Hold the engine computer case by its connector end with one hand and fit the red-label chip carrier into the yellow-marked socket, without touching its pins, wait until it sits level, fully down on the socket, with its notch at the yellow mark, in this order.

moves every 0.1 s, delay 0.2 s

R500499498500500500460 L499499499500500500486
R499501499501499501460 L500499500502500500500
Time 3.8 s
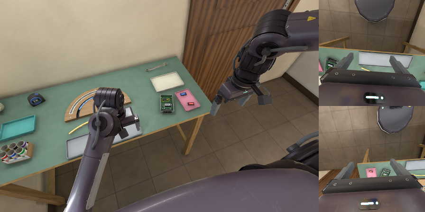C554 R561616332500600500407500463110e609513285 L464643320500600500407500464110e447620237

R499505499502498503460 L502498502505500500500
R499512500503495507500 L505498505508500500500
R498520501505492512500 L509497509512500500500
R497525502507490515460 L513496513515503501500
R496527504509488516460 L515494516516508502500
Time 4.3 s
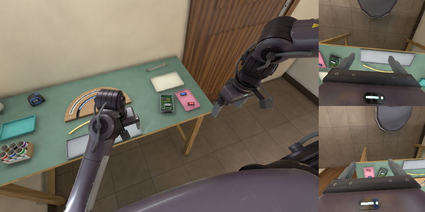C554 R561622333489599504410492456083e614518281 L467642323500599512407504464096e446620235

R496527506510487515460 L516493518515518505500
R496524508510488513472 L517493519515528509500
R495520511510488510500 L517494519515535513500
R495517513510488507500 L517493519515539517500
R495513514508488504500 L517492519514539520500
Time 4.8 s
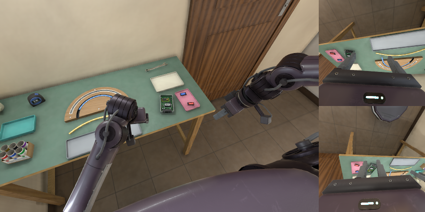C554 R558636337462591514427480434026e617524278 L476639334498592540400496505096e441620234

R495508516507488502500 L518492518514538523500
R494504520506488499500 L518492518515537525500
R493501522506489496500 L517492517514536526500
R493498524505489494500 L517491517514534528500
R493495526503488492500 L518491517514532530500
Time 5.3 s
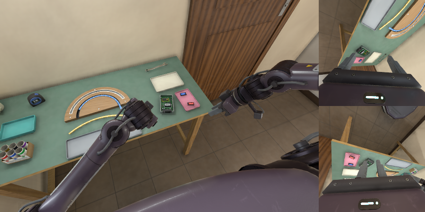C554 R555641348457589516445488417026e618536283 L486635344498577564439448560096e424612247

R495493528502488490500 L517492517512531532500
R495491527501489489500 L517492517508530534500
R493490524501489489500 L516493514504526531500
R492490520500489490500 L514495511502521526500
R492491517500491491500e475506531 L511495508500518522500
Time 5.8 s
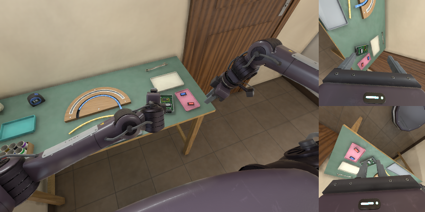C554 R552638363469594512463499407026e611569292 L496631354498562578518423561096e418591267

R493491517500492492500e480486531 L511495508499517521500
R495491518500492492500e481477530 L511495508499517522500
R496491518499492493500e479477528 L511496508500517522500
R496491520499492493500e475475529 L512495509500518523500
R495491522499490491500e468473531 L514495511499521527500
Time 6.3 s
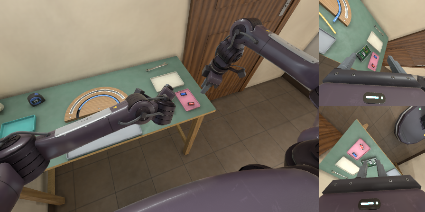C554 R549634374482598506480502402026e601563308 L503630359498562579567442547096e426582276

R494489525499489490500e461471531 L515494512499524530500
R494489524499489491500e458474529 L513495510499524530500
R495489521499490492500e459479523 L510496507499521527500
R496492513499493494500e467485516 L506496504500515519500
R498495507500496497500 L504497501500509511500
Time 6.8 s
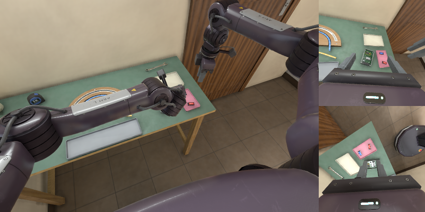C554 R546629387497600501500501400026e582549321 L510628365498562578599489511096e437569284

R499497502 L501498500500505505500
R500498498500500499500
L500499498500500500500
R499499498500500500500
hold
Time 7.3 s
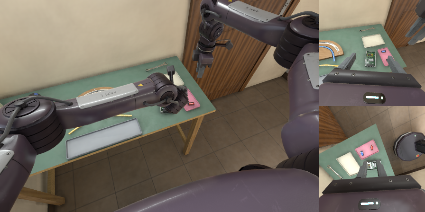C554 R546627389500600500503500400026e577546323 L511627367498562579600500502096e439566285

hold
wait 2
R499499497 L499498498
R499498495 L499497497
L499498497
hold
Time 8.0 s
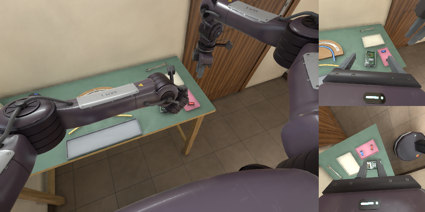C554 R546627389500600500503500400026e578546323 L511627366498562579600500502096e439566285

hold
hold
R499501498 L499501498
R499505498e494506502 L499505498e502507500
R499511498e495512502 L499510498e502514500
R500515498e495518502 L499515499e502519500
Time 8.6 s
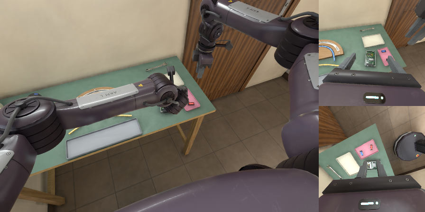C554 R546628389500600500503500400026e578546323 L511627366498562579600500502096e439566285

R500520498e495523502 L499520499e502522500
R499525498e495526502 L499525499e502524500
R499528497e495527502 L499528498e503524500
R500526498e495526502 L500526498e503524500
R500522498e495524502 L500522498e502523500
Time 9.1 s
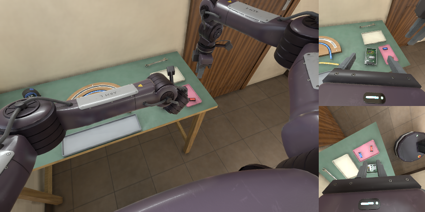C554 R546629389500600500503500400026e577547323 L511628366498562579600500502096e439566285

R499519498e495522502 L499520498e502521500
R499519498e495522502 L499520498e502521500
R500520498e495522502 L499520498e502521500
R500519498e496521502 L499519499e502521500
R500518498e496521502 L499518499e502520500
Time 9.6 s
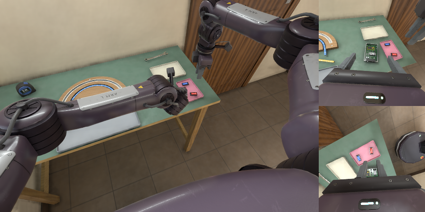C554 R546629389500600500503500400026e577547323 L511629366498562579600500502096e439567285

R500519498e495521502 L500519498e503520500
R500519498e495521502 L500519498e503520500
R499518498e495521502 L499518498e502520500
R499518498e496521502 L499518499e502520500
R499518498e496521502 L499518499e502520500
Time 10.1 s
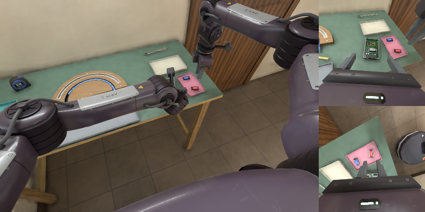C554 R546629389500600500503500400026e577547323 L511629366498562579600500502096e439567285

R500519498e496521502 L500519498e503520500
R500519498e496521502 L500519498e502520500
R500516498e496519502 L499516499e502519500
R499511498e496517502 L499511499e501517501
R499505498e496511502 L499505498e501509501
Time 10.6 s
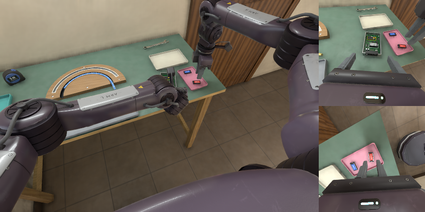C554 R546629389500600500503500400026e577547323 L511629366498562579600500502096e439567285

Le502503500
hold
hold
hold
R500503499 L500503503
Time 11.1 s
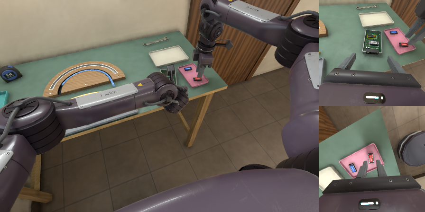C554 R546627389500600500503500400026e578546323 L511627366498562579600500502096e439566285

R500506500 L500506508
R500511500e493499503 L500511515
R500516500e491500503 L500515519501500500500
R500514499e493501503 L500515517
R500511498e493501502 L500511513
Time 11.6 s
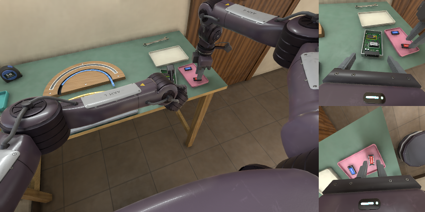C554 R546632390500600500503500400026e576546324 L511632373498562579600500503096e443566285

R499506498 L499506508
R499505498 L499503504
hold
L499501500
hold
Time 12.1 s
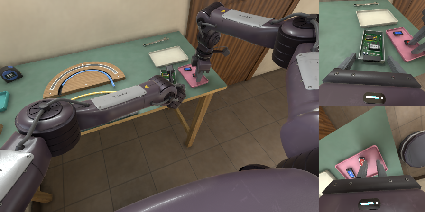C554 R546635390500600501503501400026e576546325 L511636378498561579600500502096e447567286

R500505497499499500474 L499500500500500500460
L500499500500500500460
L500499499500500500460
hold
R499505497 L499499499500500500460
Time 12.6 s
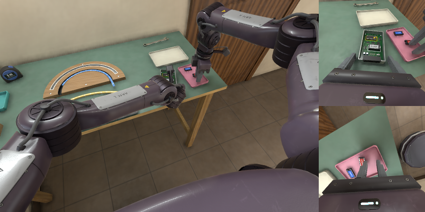C554 R546635390500600501503501400016e576546325 L511636378498561579600500502085e448567285

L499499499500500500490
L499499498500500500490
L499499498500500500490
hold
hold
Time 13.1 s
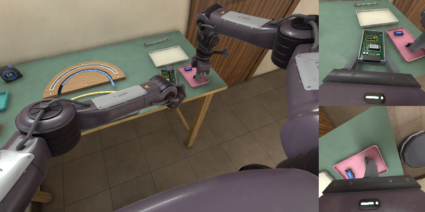C554 R546637389500600500504500400000e575547324 L511636378498561579600500502075e447567285

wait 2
R500496498500498499500
R501493498500497499500e496493502
R500493498500497500500e497491501
R500495498e496494501
R500497500500499500500
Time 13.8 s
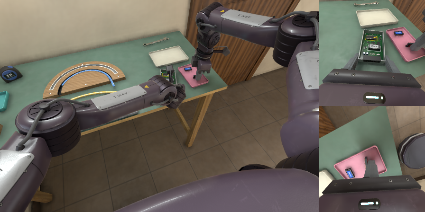C554 R546634389500600500507500400000e575544324 L511636378498561579600500502075e447567285

R499498502
R499498503
R499498504
R499498504
R499498503
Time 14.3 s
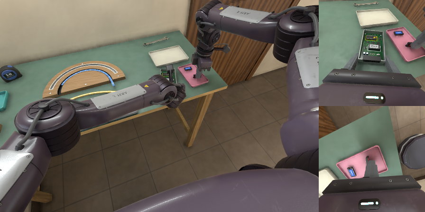C554 R546633391500600500508500400000e573543325 L511635378498561579600500502075e447567285

R499498503
R499498504
R499497504
R499494504500500500526
R500491504
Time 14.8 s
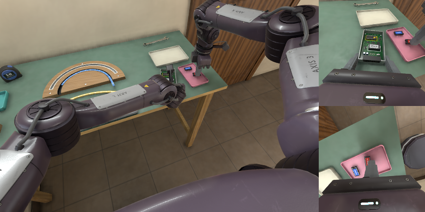C554 R546633395500600500508500400000e568543326 L511635378498561579600500502075e447567285

R499490503
R499491501
R500494499
R500496498
hold
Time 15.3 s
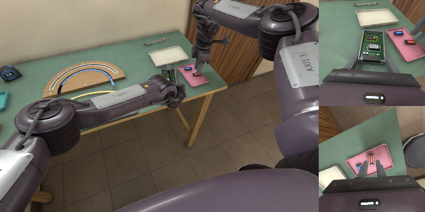C554 R546629397500600500508500400026e565542327 L511635378498562579600500502075e447567285

hold
hold
R500501498
R500504498
R500509497501501500500
R500512497
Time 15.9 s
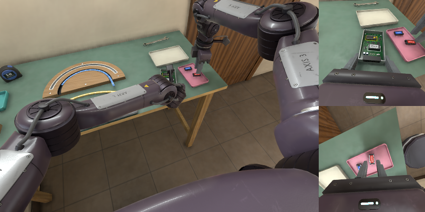C554 R546630397500600500508500400026e565543327 L511635378498562579600500502075e447567285

R500511498
R500508498
R500505497
R500503497
hold
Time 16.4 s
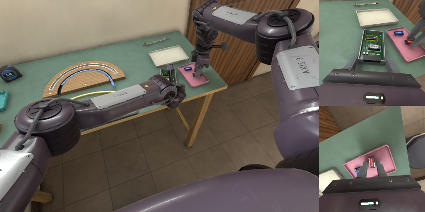C554 R546635397500600500507500400026e565545327 L511635378498561579600500502075e447567285

hold
R499499498500500500474
hold
hold
hold
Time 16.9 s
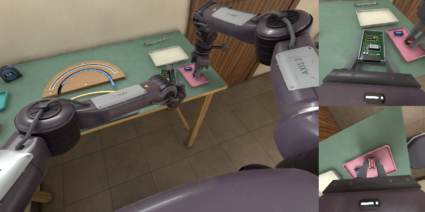C554 R546636397500600500507500400022e565546327 L511635378498561579600500502075e447567285

hold
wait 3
R500489498
R500480498500499500500
R498478497500494500500
R495480496500487499500
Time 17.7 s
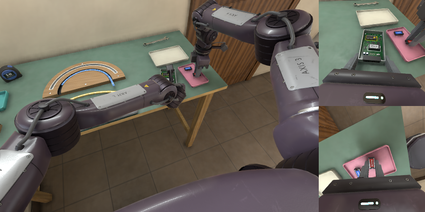C554 R546633397500600501507501400017e566544327 L511635378498562579600500502075e447567285

R491485497500476499500
R486491498500464500500
R482496498500456500500
R478497498500453500500
R475498498500452500500
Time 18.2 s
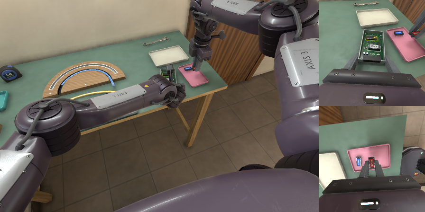C554 R541626397500600500550500414017e562539327 L511635378498562579600500502075e447567285

R473499498500451500500e476495502
R472499498501451500500e476496501
R472499497501451500500e476502501
R472499497500451500500e474506501
R472499498500451500500e473508501
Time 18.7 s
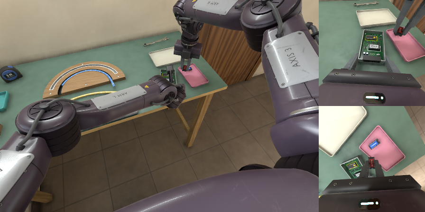C554 R527626397500600501599500488017e552536327 L511636378498562579600500502075e447567285

R474499497500451500500e473510500
R477499497500451500500e473508498
R481501497500451500500e476509498
R485503497500451500500e479511498
R491506497500454500500e485511499
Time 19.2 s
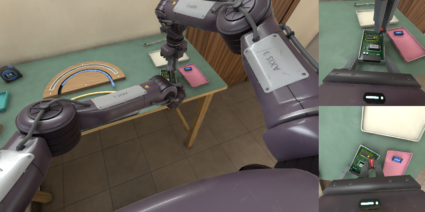C554 R513626397500600500568500573017e540539327 L511636378498562579600500502075e448567285

R495508497500459500500e489511500
R498509497500470501500e492512498
R500507497500482500500
R500503498500492500500
hold
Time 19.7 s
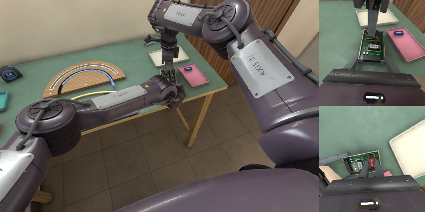C554 R509630397499600500503500600017e537542327 L511636378498562579600500502075e448567285

hold
R501499496501500500500
hold
R501499497500500500500
hold
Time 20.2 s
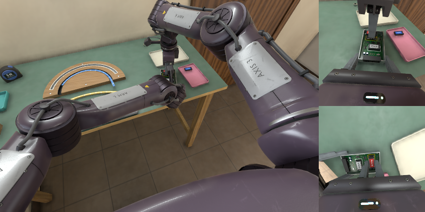C554 R509631397499600500498500600017e537542327 L511636378498562579600500502075e448567285

hold
hold
hold
R501499496
hold
hold
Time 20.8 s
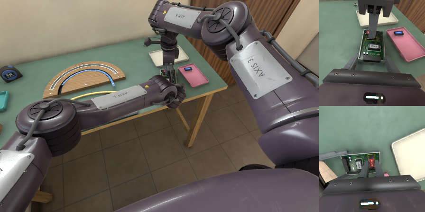C554 R509631397499600500498500600017e537542327 L511636378498562579600500502075e448567285

hold
R501502497
R501504497
R501505498
R500504498
R500504497
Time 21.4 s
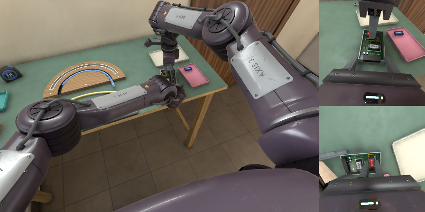C554 R510632397499600500498500600017e537543327 L511636378498562579600500502075e448567285

R500503497
R500503497500499500500
hold
hold
R501500497
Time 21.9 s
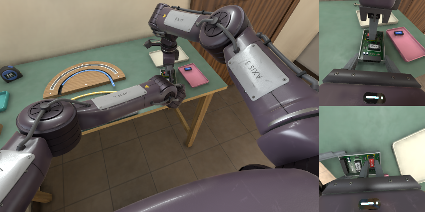C554 R510633397500600500497500600017e536545327 L511636378498562579600500502075e448567285

R501497497
hold
R500497497
hold
hold
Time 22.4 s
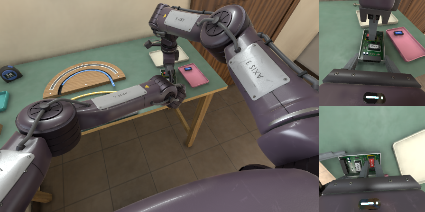C554 R510634397499600500497500600017e536544327 L511636378498561579600500502075e448567285

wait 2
R500500496
hold
R500501497
hold
R500501497 L500499499
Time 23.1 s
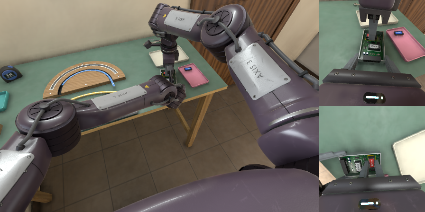C554 R509634397499600500497500600017e536544327 L511636378498562579600500502075e448567285

hold
hold
R500503496
R500506496
R500508496
R500510496
